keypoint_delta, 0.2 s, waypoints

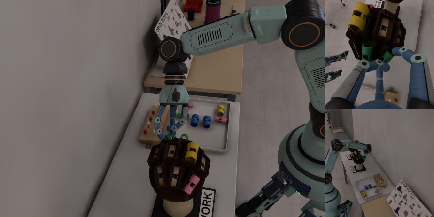R -2 640 618, -5 79 -62, -89 24 38, 49, tips 0 16 125, 36 20 146, -36 20 147. Base. Camera 867, -4 65 75, 100 5 0

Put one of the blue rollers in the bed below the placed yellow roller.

R500500500496501502504499498t500496504i500499500m500500500
